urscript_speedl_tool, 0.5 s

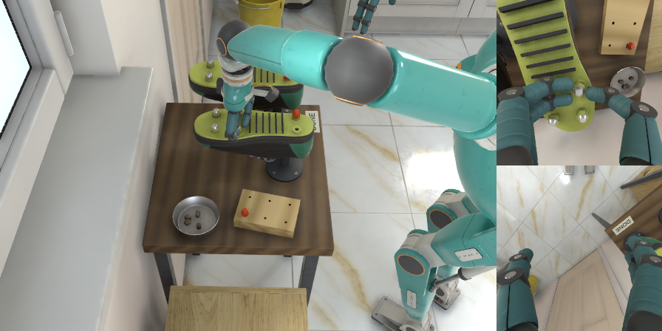R 313 711 1064, 0 100 0, -65 0 -76, 126, tips 0 -75 146, 12 74 147, -12 74 147. L -17 808 766, 0 100 0, -26 0 -97, 14, tips 0 16 130, 12 -15 130, -12 -15 131. Base. Camera 971, 0 77 64, 100 -1 0

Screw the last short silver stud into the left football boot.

speedl(in_tool([0.000, 0.000, 0.000, 0.00, 0.00, 0.00]), a=5) # right
rq_move(0) # right
set_thumb([0.000, 0.000, 0.000]) # right
set_index([0.000, 0.000, 0.000]) # right
set_middle([0.000, 0.000, 0.000]) # right
speedl(in_tool([-0.001, 0.000, 0.000, 0.00, 0.00, 0.40]), a=5) # left
rq_move(246) # left
set_thumb([0.000, -0.002, 0.000]) # left
set_index([0.000, 0.019, 0.000]) # left
set_middle([0.000, 0.019, 0.000]) # left
set_base([0.000, 0.000, 0.000])
